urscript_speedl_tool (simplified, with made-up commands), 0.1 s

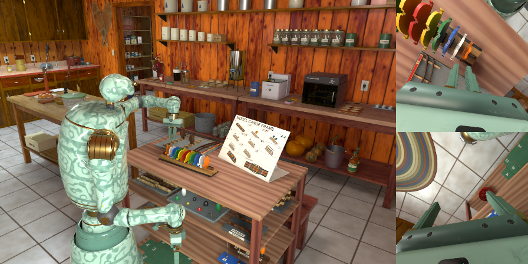R -97 951 1052, 0 100 0, -15 0 99, 110. L -155 633 1659, -6 99 -14, -96 -1 29, 16. Base. Camera 1569, 0 34 94, 100 0 0

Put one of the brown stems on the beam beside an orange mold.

right: speedl(in_tool([0.000, 0.000, 0.000, 0.00, 0.00, 0.00]), a=5)
right: rq_move(0)
left: speedl(in_tool([-0.054, -0.029, -0.032, 0.12, -0.08, -1.14]), a=5)
left: rq_move(218)
set_base([0.000, 0.000, 0.00])
